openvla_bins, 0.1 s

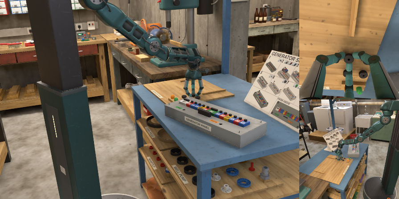R 249 -32 1664, 6 94 34, -9 34 -94, 24, tips 0 -21 153, 17 10 153, -17 10 153. Base. Camera 576, -6 -94 -34

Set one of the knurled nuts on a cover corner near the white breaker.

128 128 128 128 128 128 10 128 132 126 123 125 124 133 125 125 128 128 128
